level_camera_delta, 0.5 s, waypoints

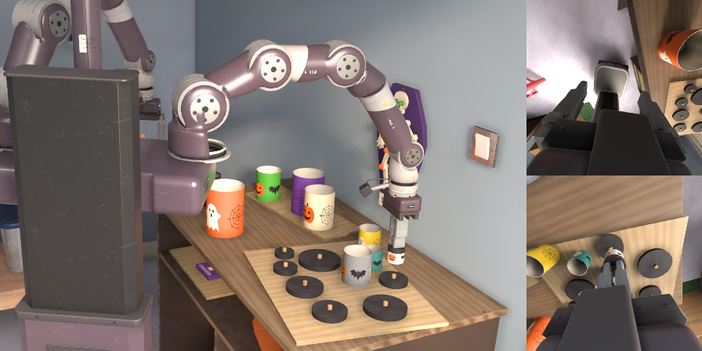R 344 682 1505, 1 100 -1, 26 -1 -96, 10. L -304 533 1743, 0 100 0, 100 0 -8, 94. Base. Camera 807, 1 33 94, 100 -3 0

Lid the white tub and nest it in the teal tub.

R463493585501478500491 L500500500500500500500 B500500500
